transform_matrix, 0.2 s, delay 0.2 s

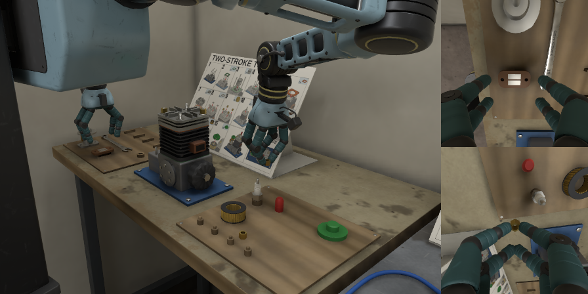R 434 -132 93, 6 16 -98, -94 35 0, 8, tips 18 -11 131, 19 13 131, -19 6 130, -19 -5 130. L 359 360 63, 0 0 -100, 98 -21 0, 64, tips 18 40 131, 19 -40 131, -19 -40 131, -19 40 131. Base. Camera -278 -561 412, 74 57 -34, 61 -79 0
right matrix: -0.343 -0.937 0.062 0.434 -0.923 0.349 0.165 -0.132 -0.176 -0.001 -0.984 0.093; gripper: 0.008; thumb: 0.018 -0.011 0.131; index: 0.019 0.013 0.131; middle: -0.019 0.006 0.130; ring: -0.019 -0.005 0.130
left matrix: 0.207 0.978 0.001 0.359 0.978 -0.207 -0.002 0.360 -0.002 0.001 -1.000 0.063; gripper: 0.064; thumb: 0.018 0.040 0.131; index: 0.019 -0.040 0.131; middle: -0.019 -0.040 0.131; ring: -0.019 0.040 0.131
base: 0.000 0.000 0.000

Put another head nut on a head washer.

right matrix: 0.321 -0.945 -0.063 0.425 -0.929 -0.327 0.171 -0.116 -0.182 0.004 -0.983 0.119; gripper: 0.000; thumb: 0.018 0.000 0.126; index: 0.019 -0.004 0.123; middle: -0.019 -0.008 0.123; ring: -0.019 0.008 0.123
left matrix: 0.207 0.978 0.001 0.359 0.978 -0.207 -0.003 0.360 -0.002 0.001 -1.000 0.063
